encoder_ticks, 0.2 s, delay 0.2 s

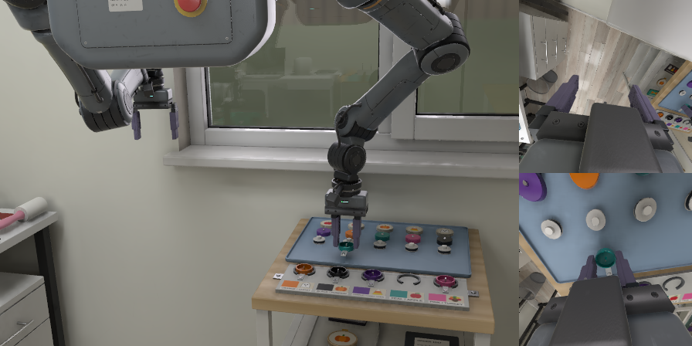R joints 57 43 -104 83 -49 -19 136, 403 -279 40, 0 0 -100, -17 -98 0, 37. L joints 34 -5 11 73 -32 -109 25, 600 229 264, 0 0 -100, 0 -100 0, 94. Torso joints 699. Base. Camera -943 -260 586, 95 13 -27, 12 -99 -4
2691,2532,863,2987,1487,1829,3595,37,2434,1990,2169,2883,1680,807,2330,94,699,0,0,2048

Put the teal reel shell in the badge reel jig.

2677,2662,835,3106,1538,1802,3557,31,2434,1990,2168,2882,1680,807,2330,94,699,0,0,2048
